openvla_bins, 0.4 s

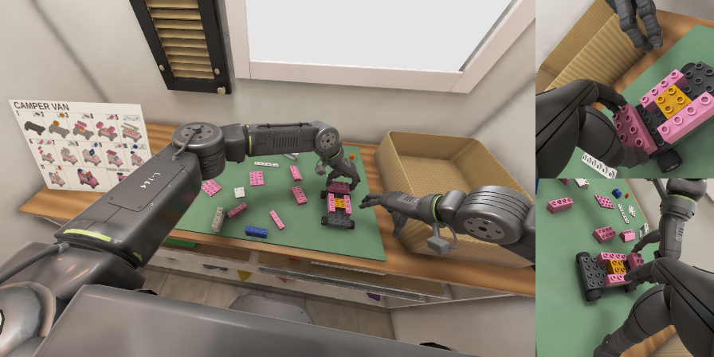R 291 106 467, 0 62 78, -53 -66 53, 81, tips 12 -10 103, 20 89 104, 5 89 106, -9 34 56, -18 33 50. L 231 23 579, 0 63 78, -99 -12 10, 57, tips 13 -6 105, 20 -76 106, 5 -76 105, -8 -36 47, -18 -36 42. Base. Head 8 51. Camera 539, 0 -62 -78

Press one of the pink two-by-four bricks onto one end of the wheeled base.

128 128 128 128 128 128 238 128 134 129 128 123 129 128 124 127 128 128 128 128 128 128 126 135 123 126 126 129 133 128 128 128 128 128 128 128 128 128 128 128 128 128 128 128 128 128 128 128 128
